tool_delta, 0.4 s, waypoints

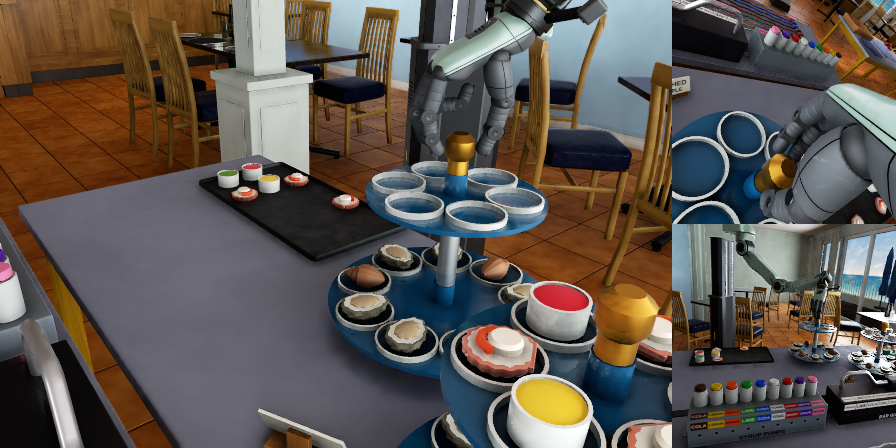R 166 221 730, 0 100 0, -100 0 5, 43, tips 19 25 149, 30 87 150, 8 87 149, -13 48 79. Base. Camera 517, 1 43 90, 100 -1 0

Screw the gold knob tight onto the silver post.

R500500500500501429500t500500500i500501500m500500500r500500500 B500500500
